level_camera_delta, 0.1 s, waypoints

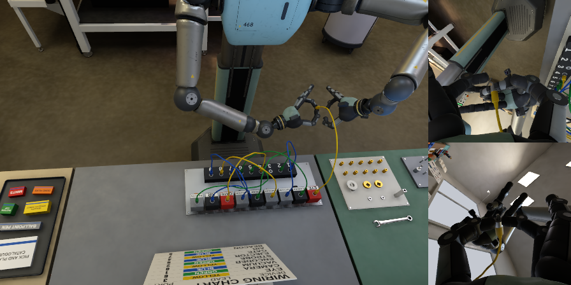R 464 778 720, 91 -31 29, -42 -50 76, 6, tips 0 -14 128, 23 77 145, 0 9 130, -23 86 142. L 496 793 701, -40 78 48, -26 41 -88, 32, tips 0 26 129, 23 -103 129, 0 -24 131, -23 -102 130. Base. Camera 1049, 4 83 56, 100 -5 0

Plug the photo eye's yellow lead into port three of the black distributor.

R503538504473500490494t500515491i500500500m500475481r500502498 L478505489499510499501t500501500i500500500m500499500r500501500 B500500500
